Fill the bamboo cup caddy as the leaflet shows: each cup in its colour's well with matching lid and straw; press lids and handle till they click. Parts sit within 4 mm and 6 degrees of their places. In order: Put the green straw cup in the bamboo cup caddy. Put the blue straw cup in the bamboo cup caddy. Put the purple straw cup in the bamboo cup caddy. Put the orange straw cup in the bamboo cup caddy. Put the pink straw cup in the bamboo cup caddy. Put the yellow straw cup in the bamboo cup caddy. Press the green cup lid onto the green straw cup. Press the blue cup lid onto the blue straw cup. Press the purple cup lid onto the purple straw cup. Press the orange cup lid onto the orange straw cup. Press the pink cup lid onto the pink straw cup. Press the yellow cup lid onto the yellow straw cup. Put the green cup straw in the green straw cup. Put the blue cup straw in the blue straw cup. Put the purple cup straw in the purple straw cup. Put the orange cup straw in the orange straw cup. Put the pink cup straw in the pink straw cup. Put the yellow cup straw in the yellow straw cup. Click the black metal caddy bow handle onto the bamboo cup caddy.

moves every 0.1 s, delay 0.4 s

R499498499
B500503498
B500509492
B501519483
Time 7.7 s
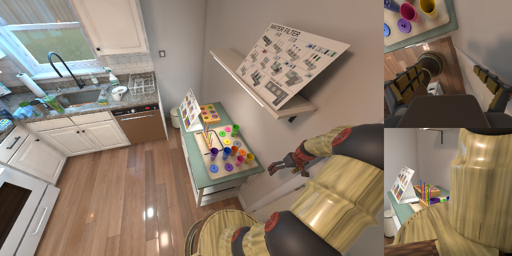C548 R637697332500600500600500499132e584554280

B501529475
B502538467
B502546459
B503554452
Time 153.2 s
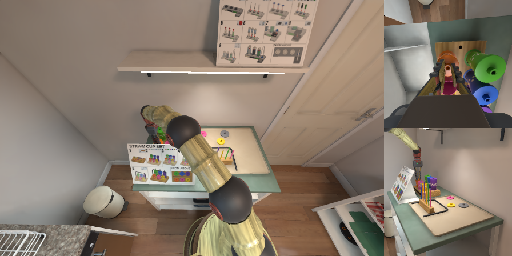C548 R434694391500600501505499600016e492581315

R503498496
R502496495500500500518
hold
hold
hold
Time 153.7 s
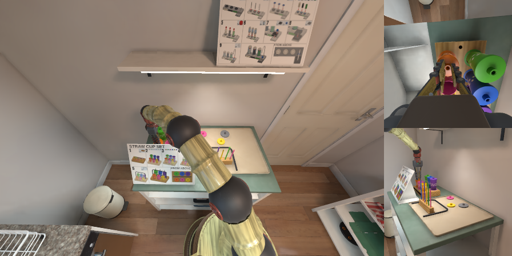C548 R435694390500600500505500600016e493580314

hold
hold
hold
hold
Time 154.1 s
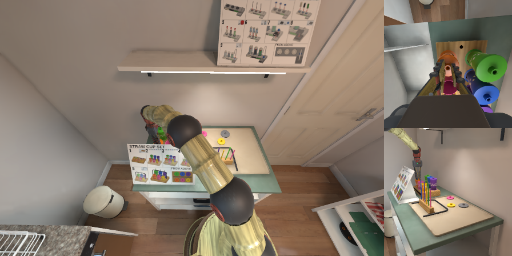C549 R436693389500600500505500600016e495579312

hold
hold
R502483500
R505468500500500500503
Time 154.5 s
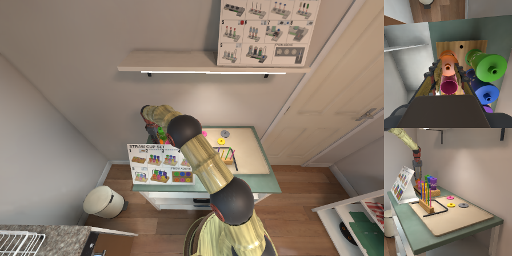C549 R436693389500600500505500600034e494579312

R516454504
R530455506
R542460512
R549469515
R554480517
R555487519
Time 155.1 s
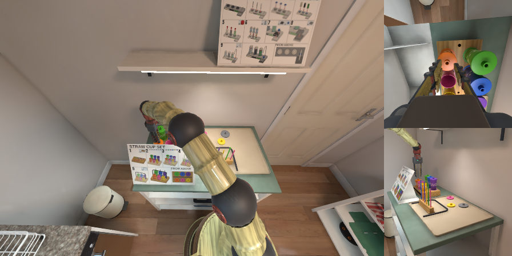C549 R438683389500600501505499600034e498574310

R556495519
R556500520
R555507520
R554512521
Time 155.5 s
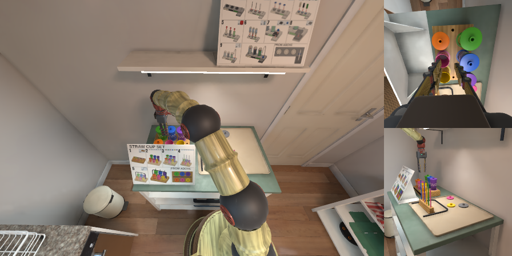C548 R455671396499600501505499600037e508566310

R552519522
R550523523
R547527524
R545529524
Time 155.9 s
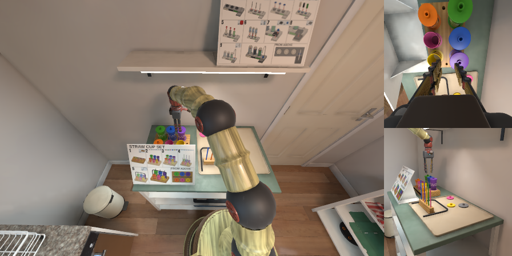C549 R480672405499600500505500600037e519565314

R542532524
R539534525
R536536526
R533536525
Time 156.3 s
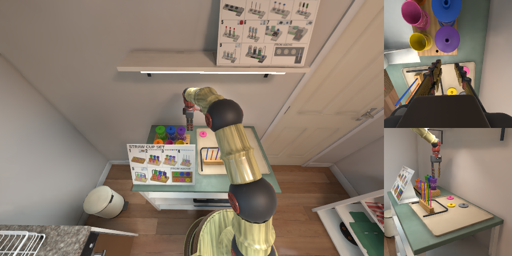C549 R497680414500600500505500600037e525570320

R529533522
R523528519
R517521514
R512514510
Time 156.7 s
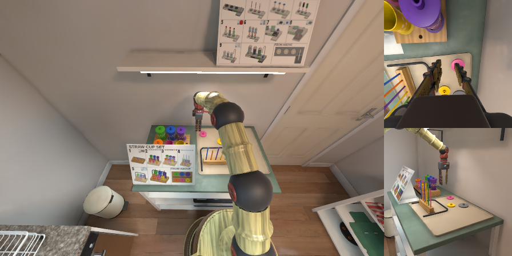C549 R512695424500600500505500600037e531580330

R506506505
hold
R500498499
R501498498500500500500
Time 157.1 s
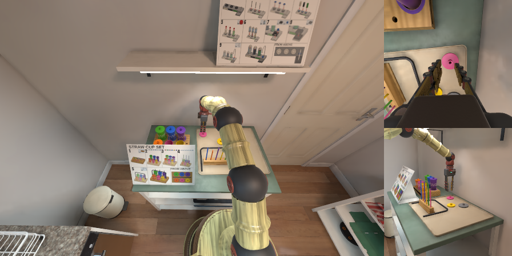C549 R522708432500600500505500600037e535593338

hold
hold
R501508499
R501517497
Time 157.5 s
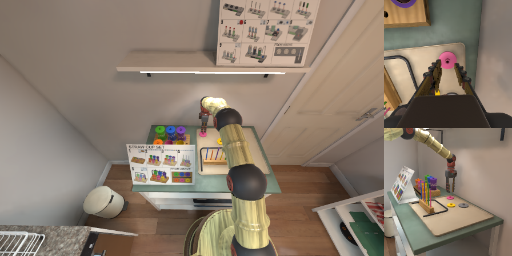C549 R523709434500600500505500600037e535594339

R501524497
R500522498
R501518498
R501514498
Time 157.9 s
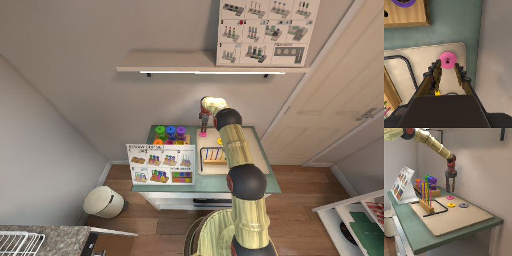C549 R523710434500600500505500600037e535594339

R501507498
hold
hold
R501498498500500500463
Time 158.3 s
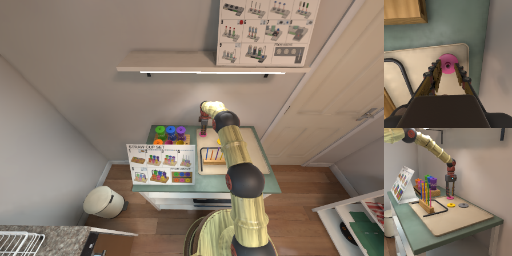C549 R523720433500600500505500600037e535600341

hold
hold
hold
R501498499
hold
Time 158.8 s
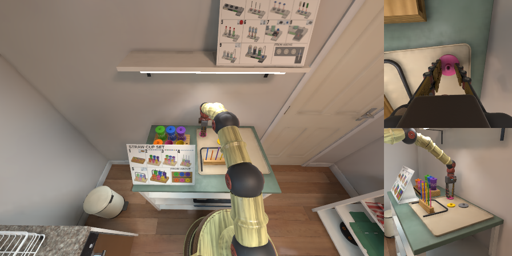C549 R523722433500600500505500600037e535601341

hold
hold
hold
hold
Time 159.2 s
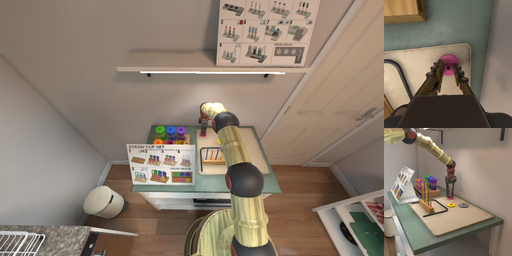C549 R523722433500600500505500600023e535601341

hold
hold
R501483499
R500467498
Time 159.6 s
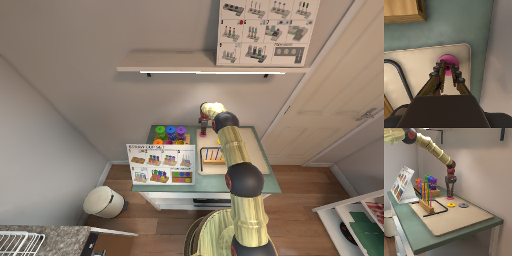C549 R523722433500600500505500600016e535601341

R497449494
R492445487
R486443482
R481447477
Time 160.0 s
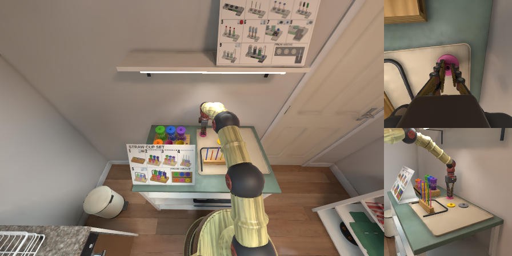C549 R523716433500600500505500600016e535597339

R476452473
R472455470
R468460468
R465464467
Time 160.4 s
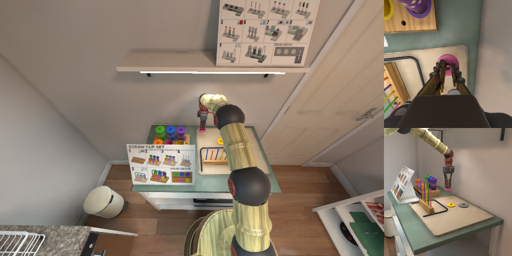C549 R518695427500600501505499600016e533582331

R461470465
R458475465
R455483464
R453489465
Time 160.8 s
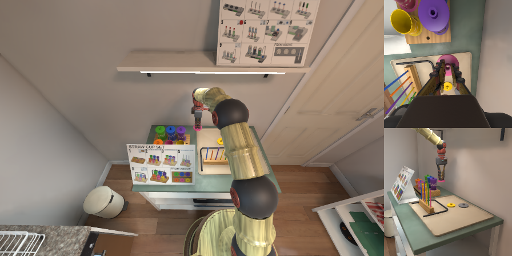C549 R505680415500600501505499600016e528569320

R452497466
R452503467
R452510469
R452514470
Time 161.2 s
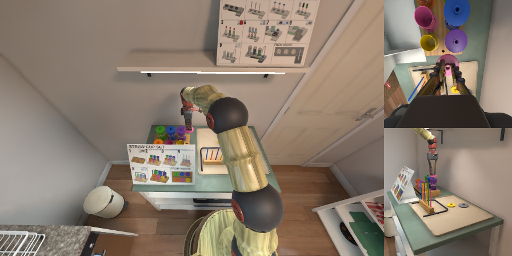C549 R490673403500600500505500600016e524563312

R453519472
R455521475
R461521479
R468519483
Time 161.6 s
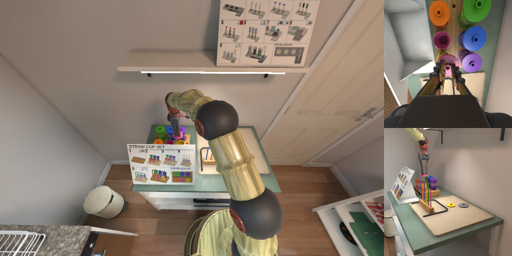C548 R471675391501600500505500600016e516561306

R477516487
R484510490
R493505494
hold
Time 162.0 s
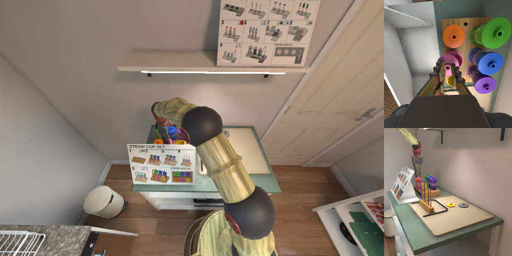C548 R452685381501600500505500600016e505565305

hold
hold
hold
hold
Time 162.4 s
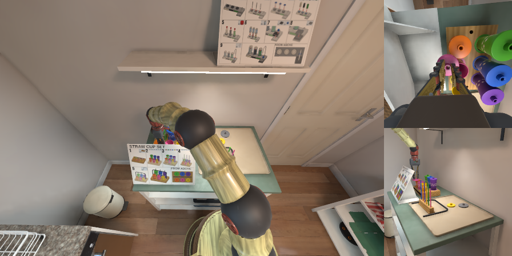C548 R448689379500600500505500600016e502567305

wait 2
R507500502505500500500
R514502506510500500500
R519504508513500499500
R518503509513500499500
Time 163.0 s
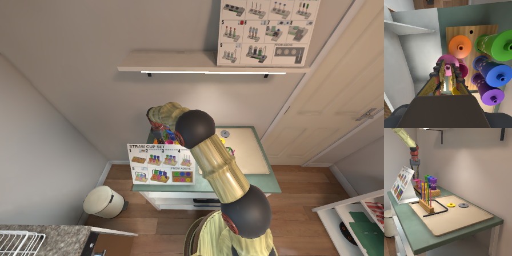C548 R448689379500600500505500600016e502567305

R514503510510500499500
R509502511506500500500
R505501511503500500500
R503501509500500500500
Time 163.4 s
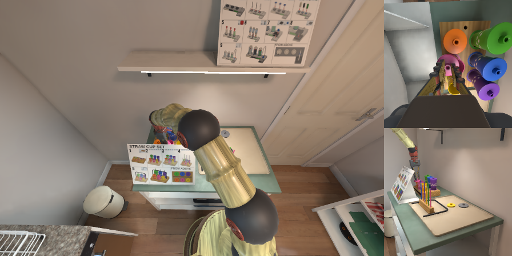C548 R452690382501599512505488599016e504565302

R502500505496500500500
R501500502492500500500
R501501502490500501500
R501502502489500501500
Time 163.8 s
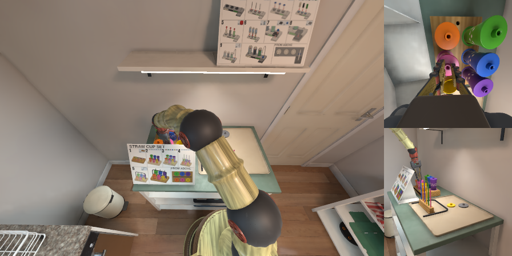C548 R455692387501598520505480598016e506564302

R502501501490500501500
R501502500493500501500
R501504499
R502508497499500500500
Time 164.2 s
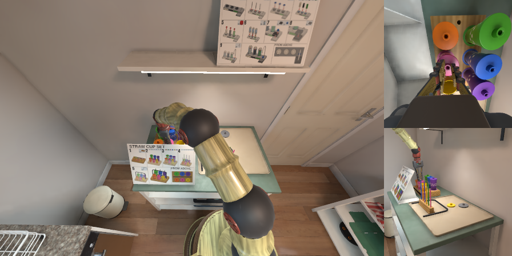C548 R455693388501600509505491600016e505567306

R501512496
R501516496
R501517497
R502516497
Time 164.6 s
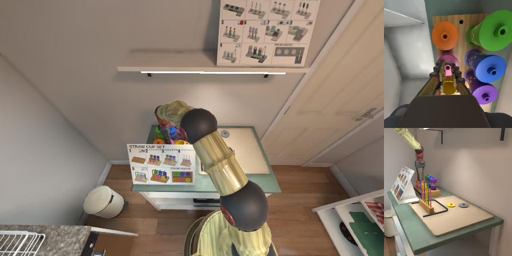C548 R455693389500600500505500600016e504571311

hold
hold
R502509496
R502504496
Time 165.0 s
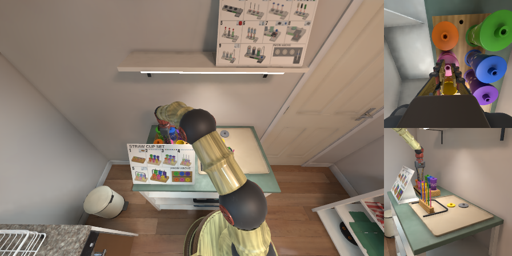C548 R454694390500600501505499600016e503572313

R502500496
R502497496500500500518
R502496496
hold
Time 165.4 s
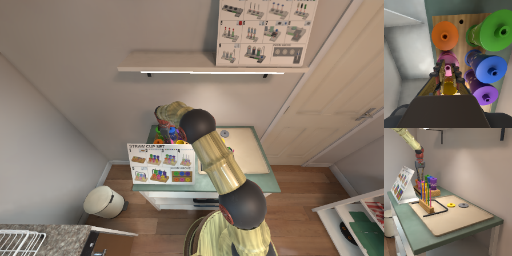C548 R454694390500600500505500600016e503573313

hold
hold
hold
hold
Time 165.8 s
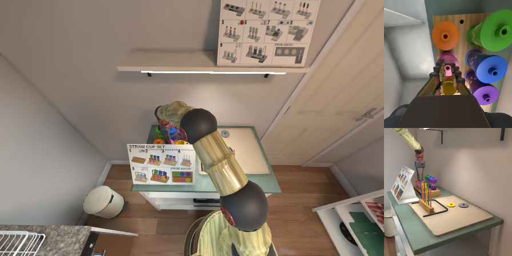C549 R456694388500600500505500600016e505571311

hold
hold
hold
R502485499
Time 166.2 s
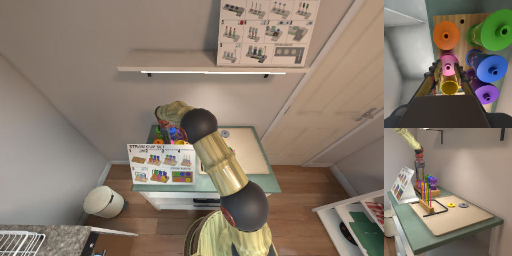C548 R456693388500600500505500600034e505571311

R504470499500500500503
R515458502
R528458504
R541465508
R549475511
R554488512
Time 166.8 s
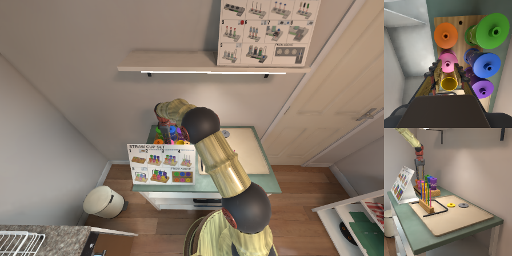C549 R458684388500600500505500600034e508566308

R555495512
R555502511
R554506511
R554511511
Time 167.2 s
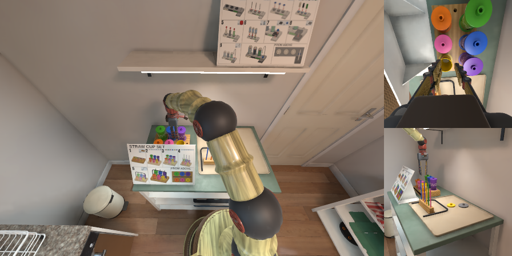C548 R473674392499600500505500600037e515561306

R554515510
R553518510
R552519510
R551520510
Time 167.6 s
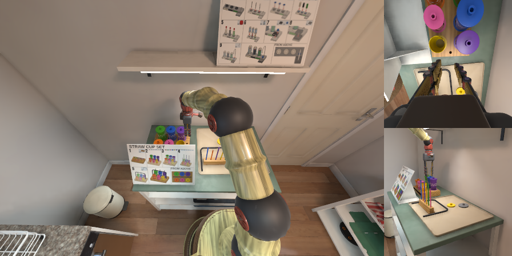C548 R494676397499600500505500600037e524559307

R551522510
R550523510
R550524510
R549524510
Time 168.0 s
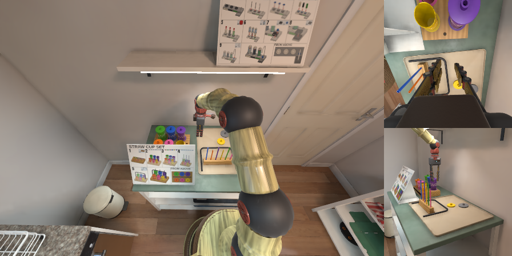C549 R514684402499600500505500600037e532561311

R549525509
R547524509
R546523509
R540520508
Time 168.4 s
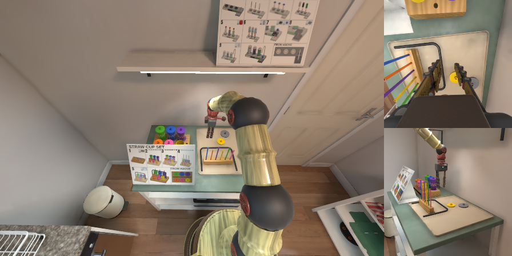C549 R534694406500600500505500600037e540566317

R534516506
R526511504
R519507503
R510503501
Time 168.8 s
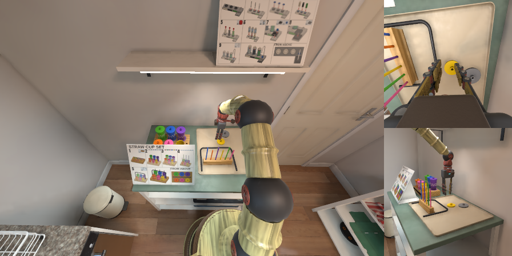C549 R552704410500600500505500600037e549573323

hold
hold
hold
hold
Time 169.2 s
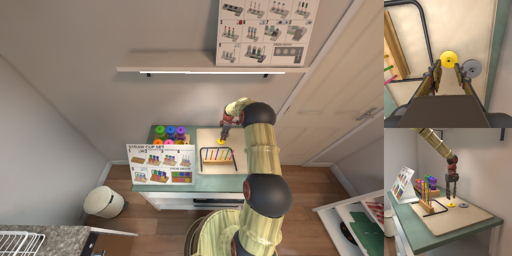C549 R562709412500600500505500600037e554578327

hold
R500499499
hold
R499499499
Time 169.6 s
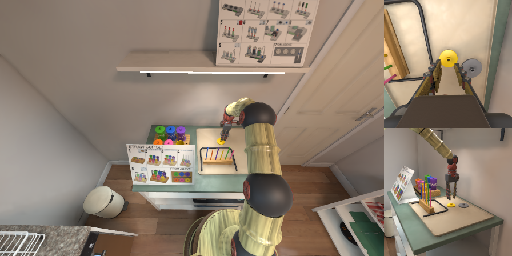C549 R562709413500600500505500600037e555578327

hold
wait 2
R498508500
R496518501
R496525500
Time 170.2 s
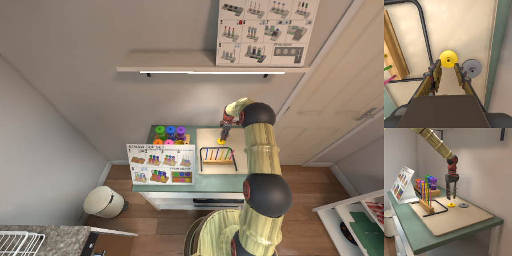C549 R562709413500600500505500600037e554578327

R498523500
R499518499
R500514498
R500506499
hold
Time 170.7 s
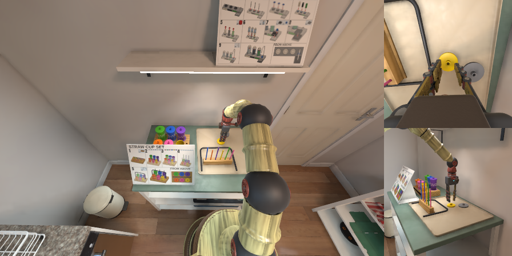C549 R560716413500600500505500600037e554582330

hold
R501499499500500500463
R501499499
hold
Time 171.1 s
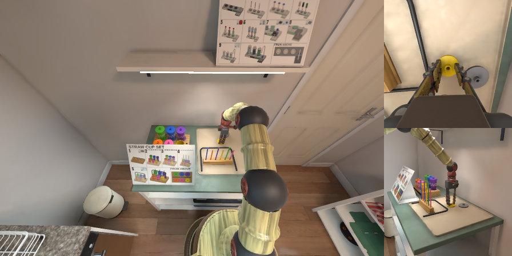C549 R560722413500600500505500600037e554586331

hold
hold
hold
hold
hold
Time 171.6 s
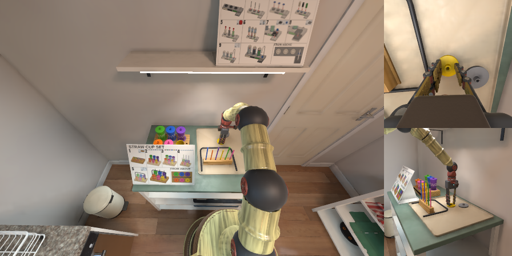C549 R560722413500600500505500600037e554586332

hold
hold
hold
hold
